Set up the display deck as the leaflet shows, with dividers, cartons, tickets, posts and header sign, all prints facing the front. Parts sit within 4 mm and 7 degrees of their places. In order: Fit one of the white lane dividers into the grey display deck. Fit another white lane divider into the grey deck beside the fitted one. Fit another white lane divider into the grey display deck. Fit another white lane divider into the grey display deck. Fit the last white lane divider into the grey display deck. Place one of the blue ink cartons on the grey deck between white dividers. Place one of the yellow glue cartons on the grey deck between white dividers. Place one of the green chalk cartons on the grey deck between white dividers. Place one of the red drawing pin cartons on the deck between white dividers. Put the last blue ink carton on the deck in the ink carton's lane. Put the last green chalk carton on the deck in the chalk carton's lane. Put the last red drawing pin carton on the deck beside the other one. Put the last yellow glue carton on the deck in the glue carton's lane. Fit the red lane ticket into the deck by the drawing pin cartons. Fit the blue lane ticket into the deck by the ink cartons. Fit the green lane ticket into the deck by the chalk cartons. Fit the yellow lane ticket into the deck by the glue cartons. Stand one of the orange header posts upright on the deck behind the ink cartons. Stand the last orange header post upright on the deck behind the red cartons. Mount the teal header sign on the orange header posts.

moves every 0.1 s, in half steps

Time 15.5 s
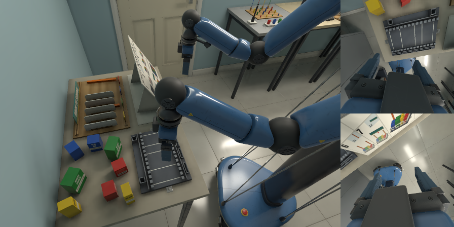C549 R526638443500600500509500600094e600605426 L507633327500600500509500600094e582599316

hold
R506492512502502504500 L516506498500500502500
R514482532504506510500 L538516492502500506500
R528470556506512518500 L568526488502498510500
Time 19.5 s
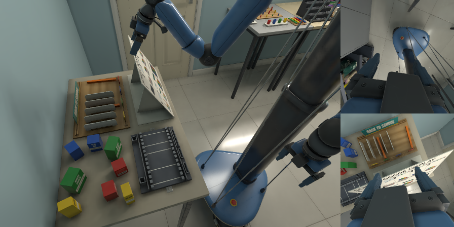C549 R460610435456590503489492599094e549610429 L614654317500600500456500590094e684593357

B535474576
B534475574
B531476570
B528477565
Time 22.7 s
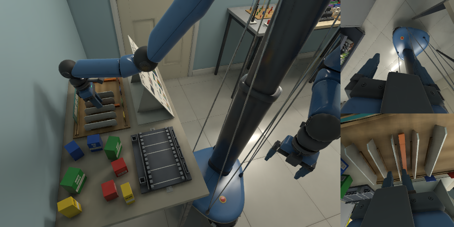C549 R420672407527596508472500596026e483602404 L608654321500600500423500564094e653593387

R500500500
hold
hold
R494504502
R491510504
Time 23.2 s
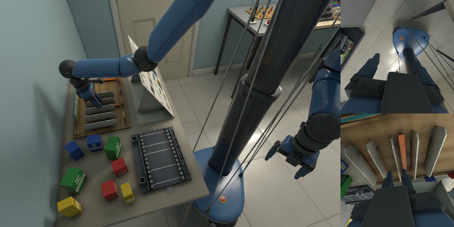C549 R420672407527596508472500596026e483601404 L609654321500600500423500564094e653593387

R492512503
R497516502
R500522500
R500524500
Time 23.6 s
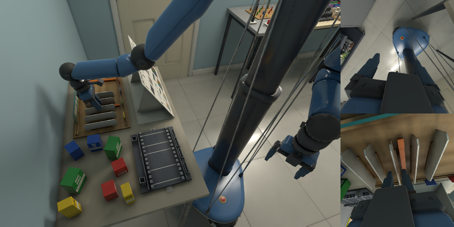C549 R419676408527596508472500596026e480599404 L608654321500600500423500564094e653593387

R500522500
R500518500
R500510500
hold
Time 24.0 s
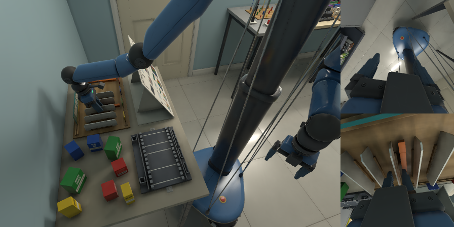C549 R419680408527596508472500596026e479598404 L608654321500600500423500564094e653593387

hold
R500500500500502500474
hold
hold
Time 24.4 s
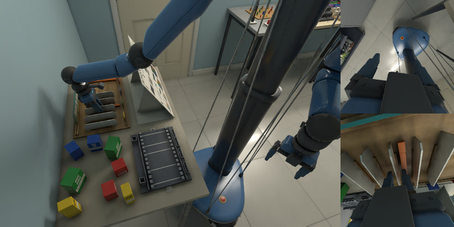C549 R418680408527596508473500596026e479598404 L609654321500600500423500564094e653593387

R500500500
hold
hold
hold
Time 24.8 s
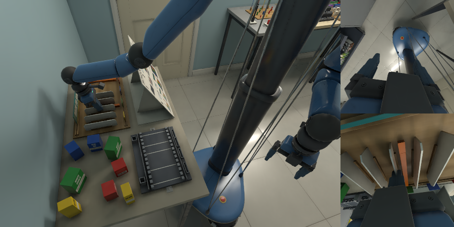C549 R418680408527596508473500596002e479598404 L608654321500600500423500564094e653593387

hold
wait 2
R500486500
R500472500
R501464494
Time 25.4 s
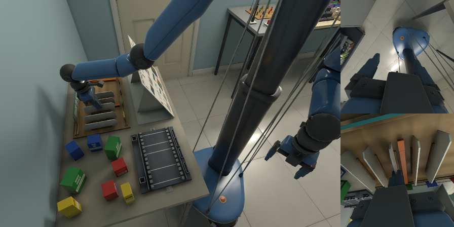C549 R418676408527596507473500596002e480599404 L608654321500600500423500564094e653593387

R501460487501498502500
R501454473501498504500
R501450456501498504500
R501446431500498507500
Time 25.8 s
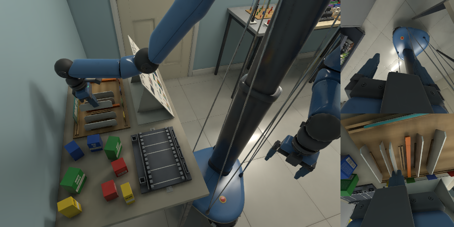C549 R418666400523597508471498596002e484602401 L609654321500600500423500564094e653594387

R507444411500498510500
R515448398501496512500
R526456393499496513500
R540468395496496512500
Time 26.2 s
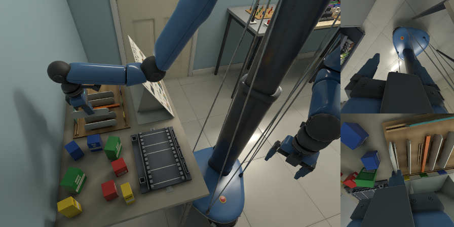C549 R423655377513599509469496595002e491606393 L608654321500600500423500564094e653594387

R554480398495496511500
R567490406493496512500
R579498414490496510500
R590506422485500506500
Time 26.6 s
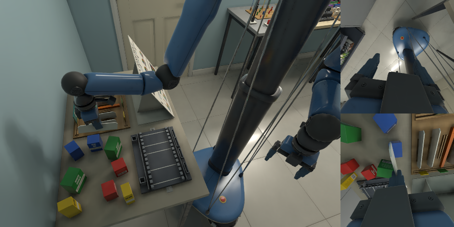C549 R439653357504600503467499594002e504611390 L608654321500600500423500564094e653594387

R597510426479506505500
R602514433477508499500
R606518439480510492500
R606522442489508488500
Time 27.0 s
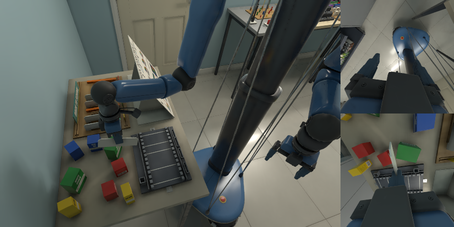C549 R462656342506599489473512595002e520616394 L609654321500600500423500564094e653594387

R604528443500504486500
R603530444509500484500
R603532444511498485500
R603532444513496487500
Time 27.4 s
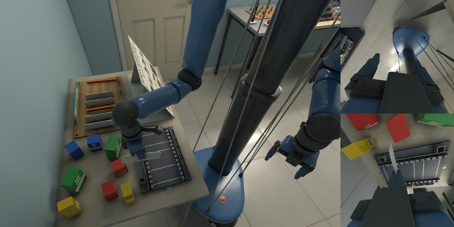C549 R485663330516599495474509596002e526617394 L608654321500600500423500564094e653593387

R599532447514496485500
R587530453513496487500
R572526463511498488500
R550520473509498492500
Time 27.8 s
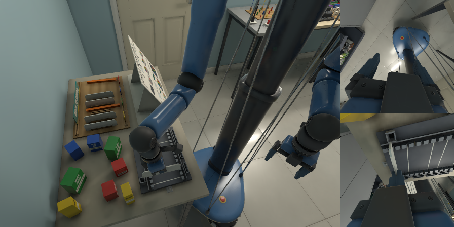C549 R503669321524597506472502596002e527616388 L609654321500600500423500564094e653593387

R531516481505498494500
R519514489
R513514494502500499500
R506516498
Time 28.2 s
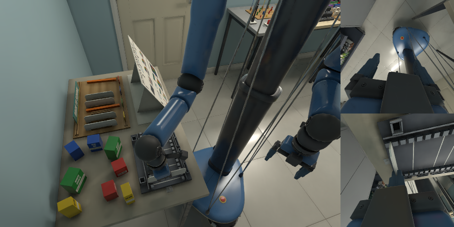C549 R507672318526596508471500596002e527616386 L608654321500600500423500564094e653593387

R502518499
R500512500
R499504498
hold
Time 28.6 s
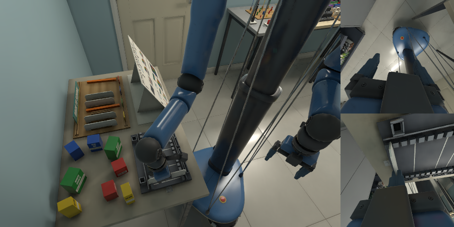C549 R507675318526596508471500596002e527616386 L609654321500600500423500564094e653593387

hold
hold
R500506500
R500514500
R500518500
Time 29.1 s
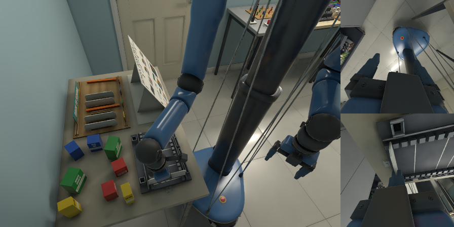C549 R507676318526596508471500596002e526616385 L609654321500600500423500564094e653593387

R500518500
R500516500
R500514500
hold
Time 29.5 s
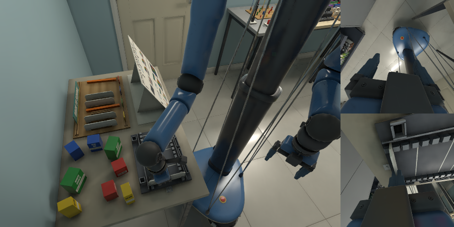C549 R507680318526596508471500596002e526616385 L609654321500600500423500564094e653593387

hold
hold
R500504500500500500524
hold
hold
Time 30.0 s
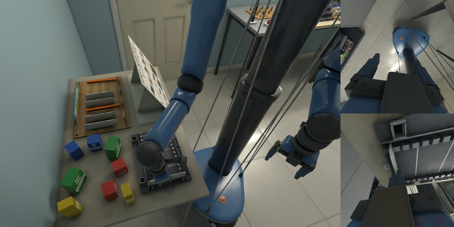C549 R507680318526596508471500596007e526616385 L609654321500600500423500564094e653593387

hold
hold
hold
R500496500
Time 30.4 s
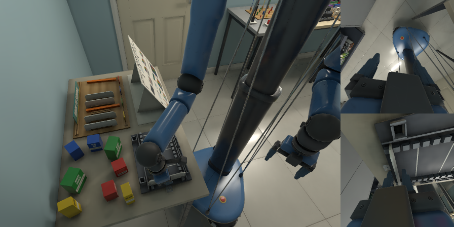C549 R507680318526596508471500596026e526616385 L608654321500600500423500564094e653594387

R500488500
R500478500
R501474502
R500474500
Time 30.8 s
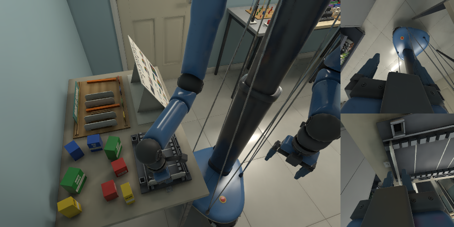C549 R507676318526596508471500596026e526616386 L608654321500600500423500564094e653593387

R500476500
R498478501
R495482503
R489484505
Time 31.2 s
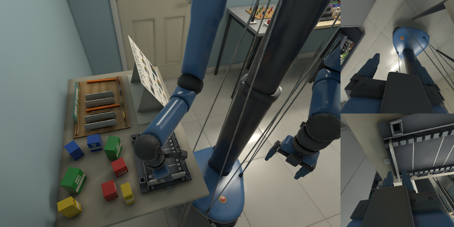C549 R507671319526596508471500596026e526616386 L609654321500600500423500564094e653593387

R481488508498498501500
R471490510
R449488521499500503500
R422486531498502504500
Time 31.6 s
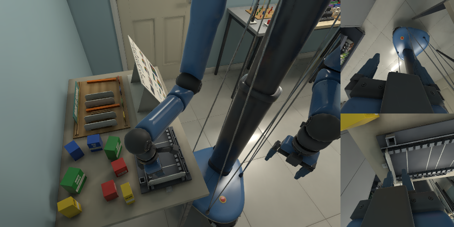C549 R497668322525597507471501596026e525616386 L609654321500600500423500564094e653593387

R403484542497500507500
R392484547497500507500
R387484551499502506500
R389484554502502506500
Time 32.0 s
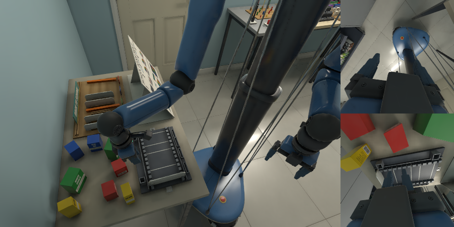C549 R473665333521598505472502596026e519615386 L608654321500600500423500564094e653593387

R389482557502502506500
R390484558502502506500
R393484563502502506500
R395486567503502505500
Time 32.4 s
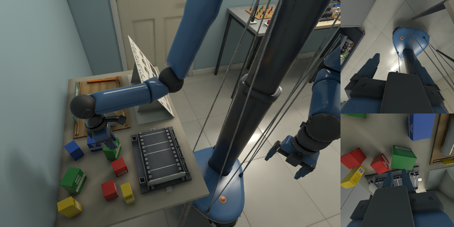C549 R449661346518598505473500596026e508612386 L609654321500600500423500564094e653593387

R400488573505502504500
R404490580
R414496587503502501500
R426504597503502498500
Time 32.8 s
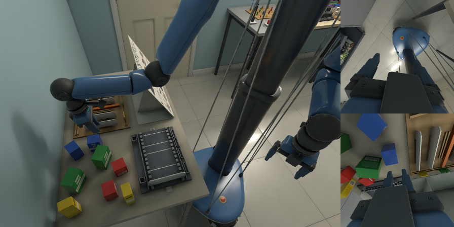C549 R429660365518598507475497597026e495607388 L608654321500600500423500564094e653593387

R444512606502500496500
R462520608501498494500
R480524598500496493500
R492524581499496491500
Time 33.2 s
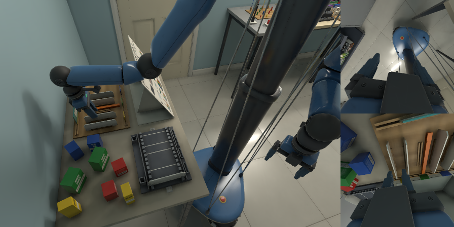C549 R422665387523597507473499596026e487604395 L608654321500600500423500564094e653593387

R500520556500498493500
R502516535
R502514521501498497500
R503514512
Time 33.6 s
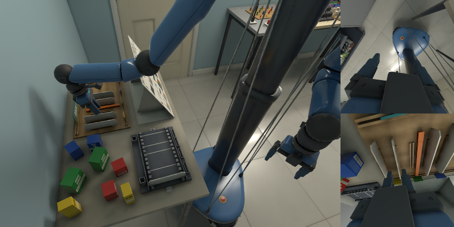C549 R422669395527596507472501596026e485603399 L609654321500600500423500564094e653593387

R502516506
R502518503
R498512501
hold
